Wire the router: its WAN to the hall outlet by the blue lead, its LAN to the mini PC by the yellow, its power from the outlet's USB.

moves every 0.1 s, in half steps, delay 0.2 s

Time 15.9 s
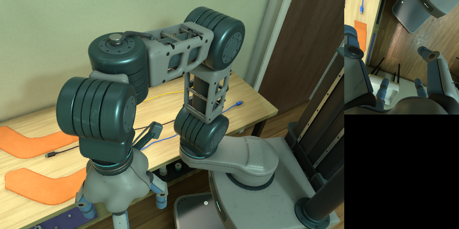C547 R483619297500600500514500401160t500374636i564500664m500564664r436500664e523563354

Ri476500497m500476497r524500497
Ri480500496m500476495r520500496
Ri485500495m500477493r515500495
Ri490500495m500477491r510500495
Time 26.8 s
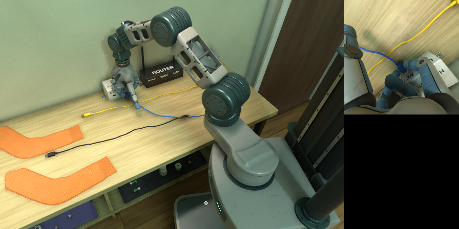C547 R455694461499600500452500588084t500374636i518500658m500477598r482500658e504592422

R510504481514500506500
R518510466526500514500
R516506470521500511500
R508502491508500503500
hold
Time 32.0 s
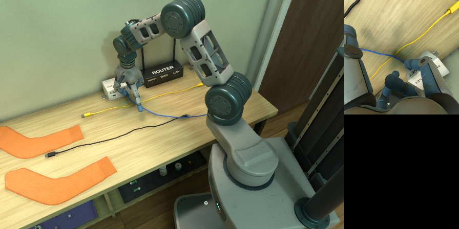C547 R463683454493599513457485589084t500374636i522500658m500477598r478500657e516577411

R614494493495546497500
R616496496495546497500
R616498496496546498500
R616500499496546498500
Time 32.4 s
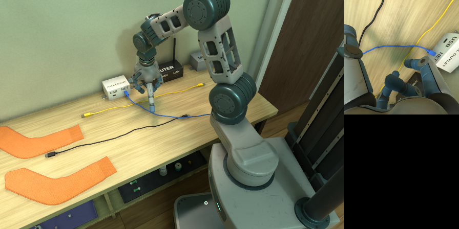C547 R483680452497599512483488598084t500374636i522500658m500477598r478500657e527571409

R616500499494546500500
R616500499494546500500
R616500499494548500500e567490491
R615500500494546500500e567492491
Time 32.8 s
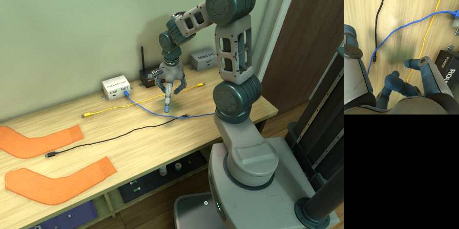C547 R508680451501600509517491598084t500374636i522500658m500477598r478500657e541566406

R616502499494546500500e561492491
R616504499496546501500
R616506499496546501500
R616510499496546501500
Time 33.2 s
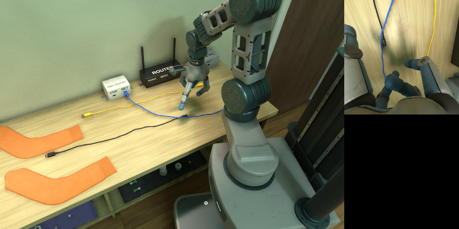C547 R533681451502600505549494587084t500374636i522500658m500477598r478500657e555564403

R613516498497546503500
R612520500497546503500
R608530501497544503500
R596540500499538501500
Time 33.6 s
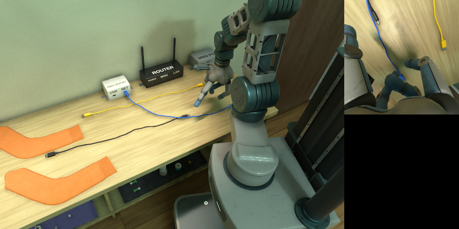C547 R561684450501600501579498562084t500374636i522500658m500477598r478500657e569564403

R568546498499526501500
R536542498500514500500
R513526499
hold
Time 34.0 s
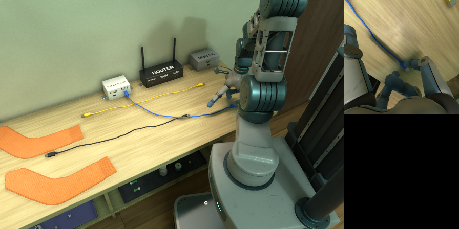C547 R576693450499600500590501544084t500374636i522500658m500477598r478500657e576566412

hold
R500500500500500500500
hold
hold
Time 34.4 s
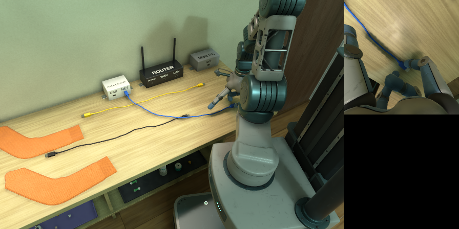C547 R576694450500600500590500544084t500374636i522500658m500477598r478500657e576567413

R499510501
R497522503
R497522503
R500514500
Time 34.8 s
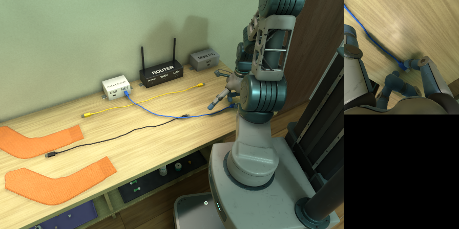C547 R576696450500600500590500544084t500374636i522500658m500477598r478500657e576568416

R500506500
R500502500500502500500
hold
hold
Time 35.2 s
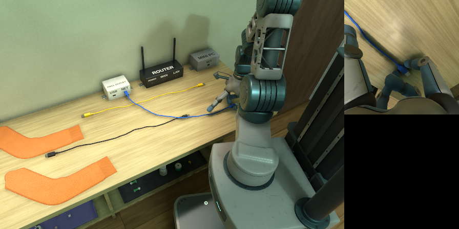C547 R576698451500600500590500543084t500374636i522500658m500477598r478500657e575569418

Ri491500500r508500500
hold
Rr507500500
hold
Ri497500499r504500500
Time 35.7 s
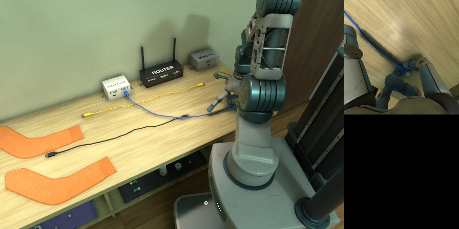C547 R576698451500600500590500543084t500374636i517500658m500477598r483500658e575569418

Ri496500498r505500499
Ri495500497r507500498
Ri494500496r507500497
Ri493500496r508500496
Ri491500495r508500495
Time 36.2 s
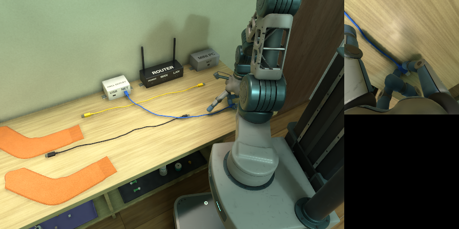C547 R576698450500600500590500543084t500374636i515500658m500477598r486500658e575569418

hold
hold
R500492500
R500484500
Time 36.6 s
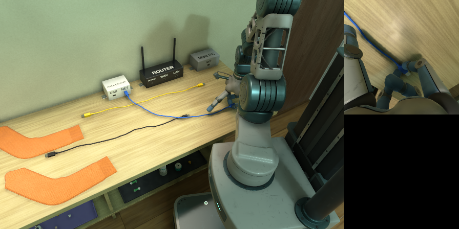C547 R576698450500600500590500543084t500374636i515500657m500477598r486500658e575569418

R499474499e506490471
R499468499
R501478499
R500492500
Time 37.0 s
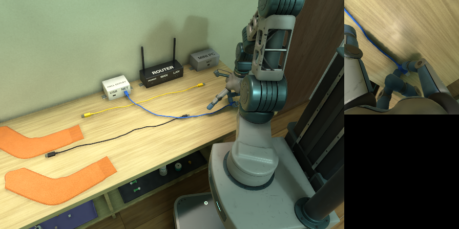C547 R576694450500600500590500543084t500374636i514500657m500477598r486500658e576567415

hold
hold
R484484503500488497500
R465470509502476496500
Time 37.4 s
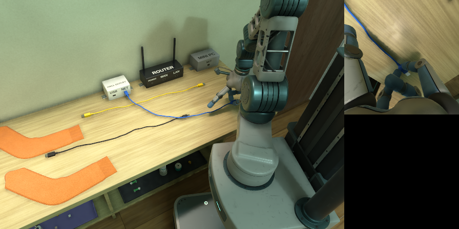C547 R576692450500600500590500543084t500374636i514500657m500477598r486500657e576566412

R447472512502464496500
R437482516500454497500
R431488518499450496500
R428492516499450496500
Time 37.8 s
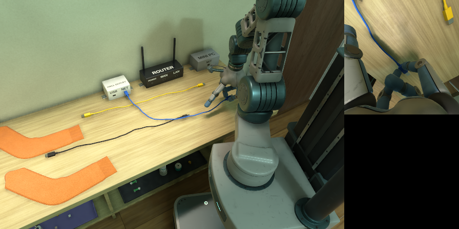C547 R568688452502600501580498560084t500374636i514500657m500477598r486500657e572565408

R428496516499450496500
R430500517499450496500
R430502517499452496500
R430502517499452496500
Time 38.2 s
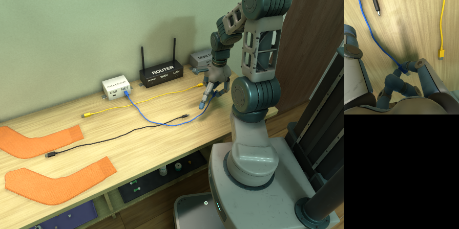C547 R553686456505600501552496586084t500374636i514500657m500477598r486500657e564566410

R430502517498450494500
R430502517498450494500
R428502518498452494500
R428504518496452493500
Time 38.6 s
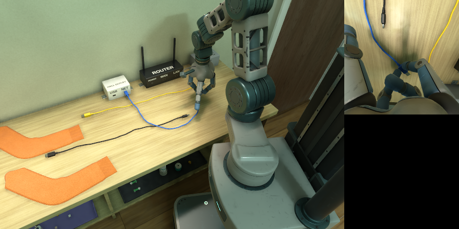C547 R536687460509600502513497599084t500374636i514500657m500477598r486500657e552568415

R427504520496450493500
R426506522496450493500
R426508525496452493500
R424514532496456493500e443538526
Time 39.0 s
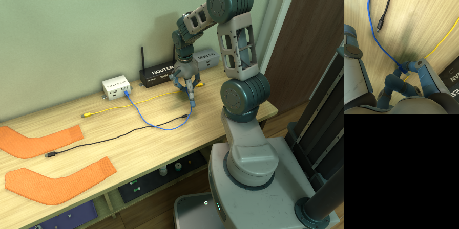C547 R521688465513599503476500597084t500374636i514500657m500477598r486500657e540573419

R429522550499468493500e442552538
R442528565500482494500e444556542
R457522563502492496500e454550535
R469512549503498497500
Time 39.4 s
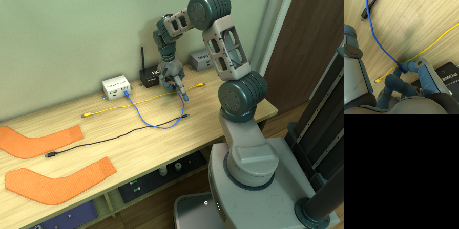C547 R507691473517598505454504589084t500374636i514500657m500477598r486500657e531580424

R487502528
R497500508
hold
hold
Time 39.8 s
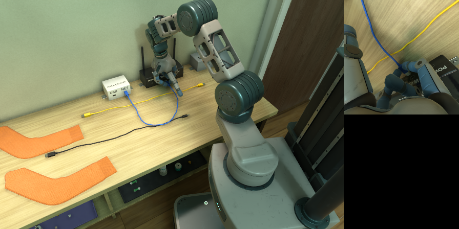C547 R502693482519598506452504588084t500374636i514500657m500477598r486500657e524588430

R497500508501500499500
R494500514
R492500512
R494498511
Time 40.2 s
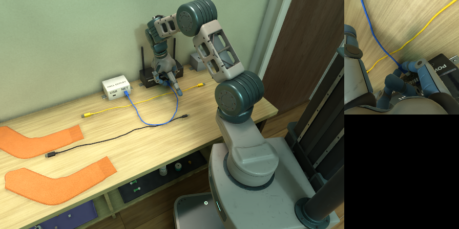C547 R502693483519598506452504588084t500374636i514500657m500477598r486500657e523588430

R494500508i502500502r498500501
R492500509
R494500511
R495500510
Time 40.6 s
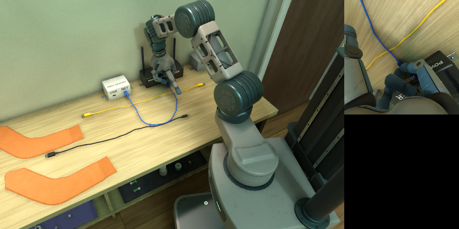C547 R500693485520598506452504588084t500374636i511500656m500477598r489500656e522591432

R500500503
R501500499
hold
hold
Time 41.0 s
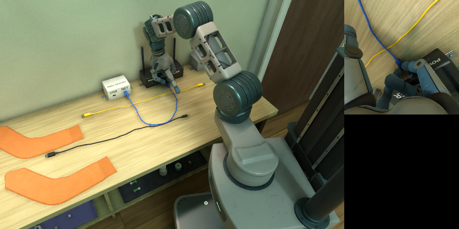C547 R499693486519598506452504588084t500374636i513500658m500477598r487500657e521592432

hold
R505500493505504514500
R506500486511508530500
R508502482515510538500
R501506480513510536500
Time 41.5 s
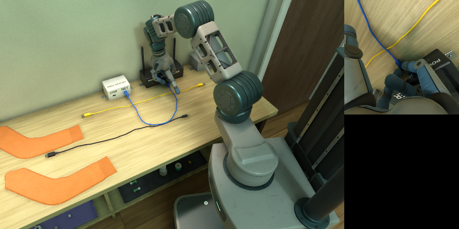C547 R499694486516598507453501588084t500374636i513500658m500477598r487500657e523590432

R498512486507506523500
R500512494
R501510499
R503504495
